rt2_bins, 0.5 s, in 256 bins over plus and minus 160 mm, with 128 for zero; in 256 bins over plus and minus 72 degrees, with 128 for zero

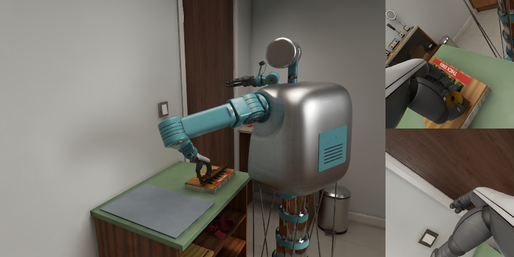R 463 -28 507, 38 93 -3, 90 -37 -23, 96, tips 15 -12 123, 21 106 124, 4 106 125. L 315 273 72, 0 1 -100, -14 99 1, 22, tips 16 -28 124, 24 -66 125, 6 -65 125. Base. Camera -719 957 615, 83 -51 -23, -53 -85 -4

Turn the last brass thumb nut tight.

0 128 128 128 128 128 128 0 128 128 128 128 128 128 128 128 128 128 127 128 127 127 30 236 128 128 128 128 128 128 128 128 128 128 128 128
